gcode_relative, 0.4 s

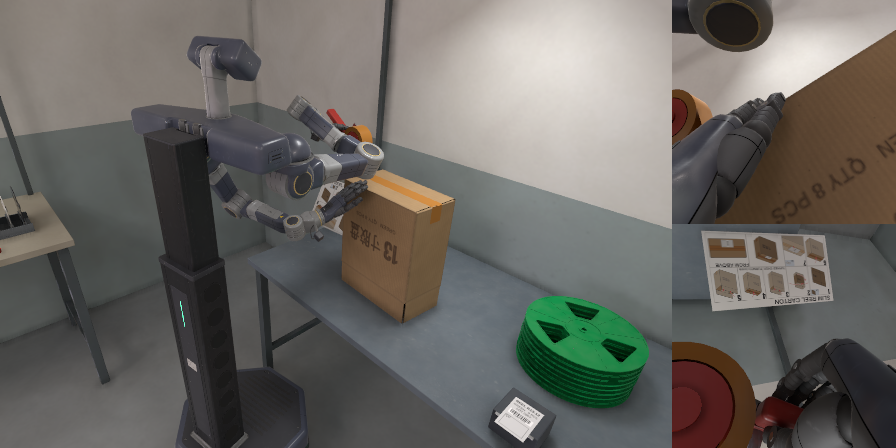R 580 -29 574, 89 -46 -7, 23 57 -79, 17, tips 14 28 125, 21 59 125, 4 61 125, -13 63 122, -28 63 109. L 423 -217 353, 81 -44 -39, -34 19 -92, 30, tips 55 -104 74, 27 -144 97, 5 -153 102, -17 -144 97, -40 -122 86. Base. Camera -691 -934 996, 72 52 -46, 60 -80 2

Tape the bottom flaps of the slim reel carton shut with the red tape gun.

T1 G91 G1 X8.9 Y31.4 Z-48.8 A-17.1 B4.3 C-0.8 S1.5
T1 M100 (thumb) 1.4 0.5 0.0
T1 M100 (ring) -0.7 1.9 0.2
T2 G91 G1 X0.0 Y0.4 Z0.1 A0.0 B0.0 C0.0 S29.1
T2 M100 (little) -0.3 -1.5 -2.5
